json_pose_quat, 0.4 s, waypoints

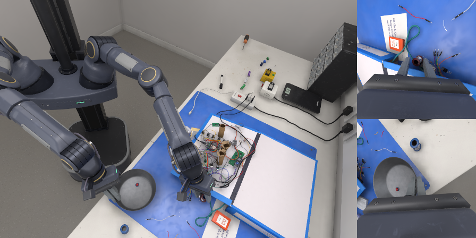R 662 207 33, 36 33 -87, 17 -94 -29, 4. L 723 511 38, 33 32 -89, -63 -63 -46, 36. Camera 889 298 749, -58 23 -78, 23 97 11
{"right": {"position": [0.662, 0.207, 0.033], "rotation": [0.159, -0.966, -0.058, -0.193], "gripper": 0.004}, "left": {"position": [0.723, 0.511, 0.038], "rotation": [0.217, -0.899, 0.370, -0.092], "gripper": 0.036}}

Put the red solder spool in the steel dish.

{"right": {"position": [0.662, 0.206, 0.031], "rotation": [0.156, -0.967, -0.057, -0.191], "gripper": 0.000}, "left": {"position": [0.727, 0.515, 0.027], "rotation": [0.216, -0.899, 0.371, -0.092]}}
